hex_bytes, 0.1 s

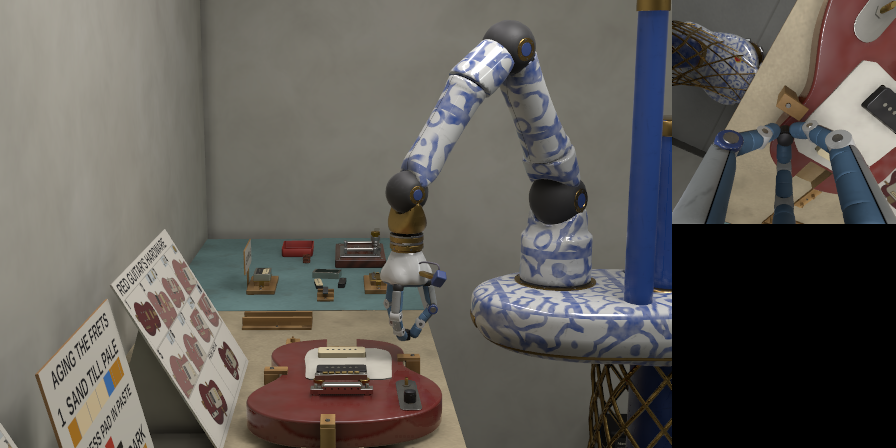R 121 504 1634, 0 100 1, -100 0 -7, 14, tips 0 -13 146, 14 8 146, -14 8 146. Base. Camera 600, 0 19 98, 100 1 0

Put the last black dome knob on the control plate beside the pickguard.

93E84A804800800723FFF800800800800800800800800800800800800
